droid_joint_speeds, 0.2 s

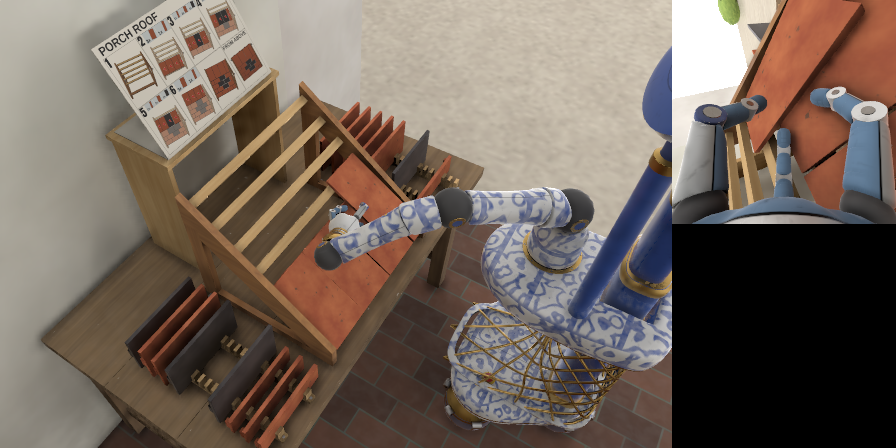R joints -44 69 -6 52 -52 98 -17, 584 186 898, 22 -90 -38, 48 44 -76, 54, tips 0 -31 146, 38 19 144, -28 16 147. Torso joints 481. Base. Camera 45 1123 2173, 34 -53 -78, -85 -53 -1

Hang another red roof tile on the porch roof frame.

[0.07, 0.03, -0.03, -0.16, -0.04, 0.01, -0.15, 0.67, 0.000, 0.000, 0.000, -0.051, -0.019, 0.012, 0.000, 0.000, 0.000, 0.000, 0.000, 0.000, 0.00]
